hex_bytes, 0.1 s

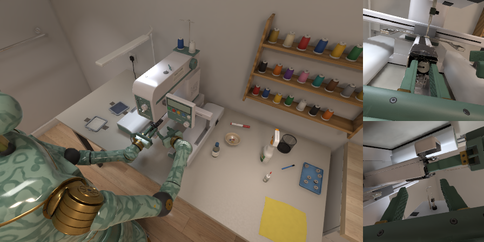R -112 839 683, -57 28 77, -80 0 -60, 59. L -185 875 728, 53 -4 85, 85 1 -53, 22. Base. Camera 1014, -1 74 67, 100 1 0

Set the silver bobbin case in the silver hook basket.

80080080080080080075C7FF80880E800800800E3A800800800
